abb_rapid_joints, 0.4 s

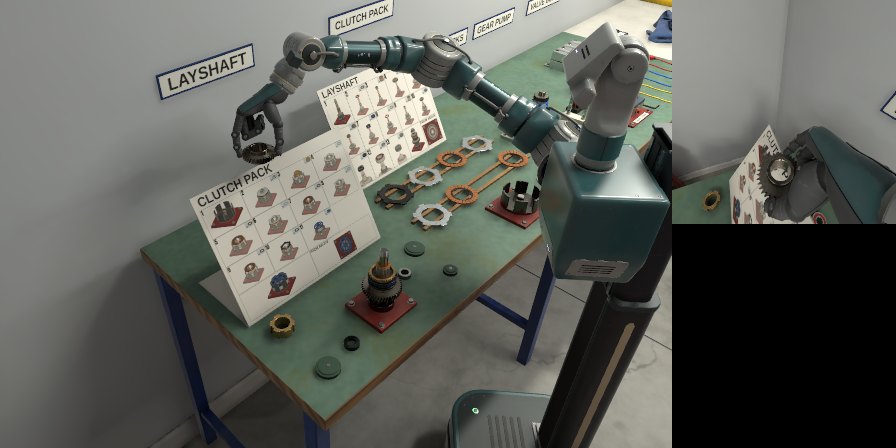R joints 116 29 -102 61 -62 57 -150, 704 -49 325, -8 47 -88, 99 16 0, 43, tips 15 7 124, 15 84 126, 6 46 63, -10 43 56, -22 41 51. Torso joints 649. Base. Camera 438 936 930, 8 -78 -62, -100 -10 -1
MoveAbsJ [116.3,29.4,-102.4,61.3,-61.9,56.9,-149.8], vmax, fine, tool0;
g_MoveTo 43.0;
Set_thumb [14.8,6.8,124.4];
Set_index [14.7,84.1,125.6];
Set_middle [6.3,45.6,62.5];
Set_ring [-10.1,43.1,55.7];
Set_little [-21.7,41.4,51.4];
Set_torso [648.7];
Set_base [0.0,0.0,0.0];

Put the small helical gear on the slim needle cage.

MoveAbsJ [121.4,37.7,-108.2,86.6,-69.9,48.1,-132.3], vmax, fine, tool0;
g_MoveTo 28.0;
Set_thumb [17.1,31.4,121.6];
Set_index [17.0,59.5,122.5];
Set_middle [6.4,45.6,62.5];
Set_ring [-10.2,43.5,55.4];
Set_little [-21.3,41.3,51.4];
Set_torso [650.0];
Set_base [0.1,0.0,0.0];
